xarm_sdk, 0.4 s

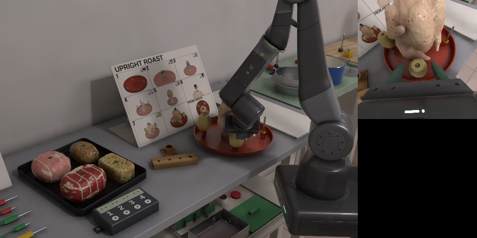R 294 -213 81, 2 -70 -72, -100 -1 -2, 72. Camera 485 1054 763, 0 -89 -45, -100 -2 2
arm.set_servo_cartesian([293.6, -212.7, 80.9, -178.5, -44.1, -90.6])
arm.set_gripper_position(559)

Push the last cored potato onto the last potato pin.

arm.set_servo_cartesian([297.7, -208.3, 156.5, -159.4, -47.0, -95.8])
